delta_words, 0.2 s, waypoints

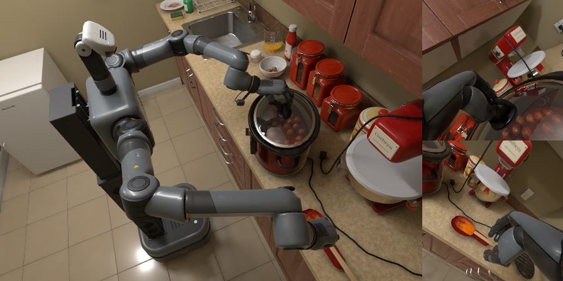R 186 792 252, -2 100 -3, 94 3 33, 29, tips 16 24 124, 26 69 124, 6 69 124, -13 40 66. L 189 730 733, 50 87 -6, -86 50 12, 4, tips 16 -33 123, 24 -54 124, 6 -53 124, -14 -43 56. Camera 1904, -10 77 63, 99 13 0

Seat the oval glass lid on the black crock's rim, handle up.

R left 2 tipaway 0t500500500i500500500m500500500r500500500 L left 1 close 4t501500500i500501500m500501500r500501500
